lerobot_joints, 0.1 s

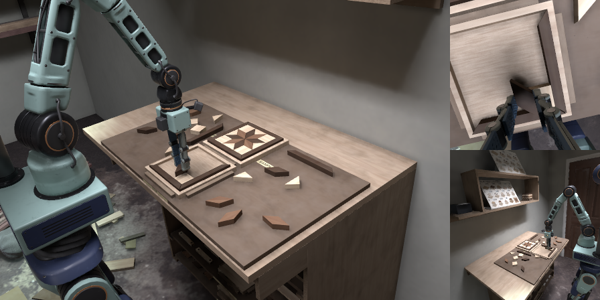R joints -16 21 -12 132 7 28 -3, 376 24 82, -1 -2 -100, 2 -100 2, 30. Torso joints 440. Base. Camera -132 -950 736, 49 71 -50, 78 -61 -10
{"j1.pos": -15.8, "j2.pos": 21.4, "j3.pos": -12.2, "j4.pos": 132.1, "j5.pos": 7.3, "j6.pos": 27.7, "j7.pos": -3.0, "grip.pos": 22, "t1.pos": 439.7, "forward.pos": 0.0, "left.pos": 0.0, "turn_left.pos": 0.0}

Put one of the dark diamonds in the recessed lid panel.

{"j1.pos": -16.7, "j2.pos": 21.8, "j3.pos": -11.8, "j4.pos": 131.8, "j5.pos": 8.4, "j6.pos": 27.5, "j7.pos": -1.0, "grip.pos": 15, "t1.pos": 439.7, "forward.pos": 0.0, "left.pos": 0.1, "turn_left.pos": 0.0}
